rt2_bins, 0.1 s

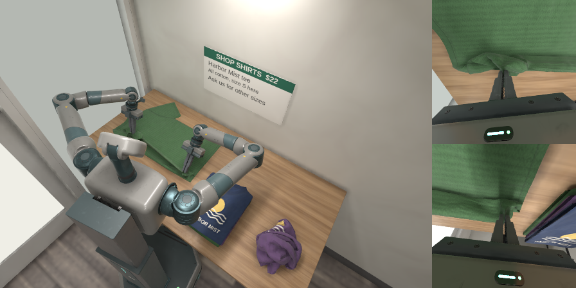R 398 -31 63, -60 11 -80, -18 -98 0, 5. L 489 396 98, -29 1 -96, -5 -100 0, 4. Base. Camera -283 -489 1319, 58 23 -78, 42 -91 4

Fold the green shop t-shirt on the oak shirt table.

0 122 129 128 130 133 128 243 118 130 129 129 133 128 255 128 128 128
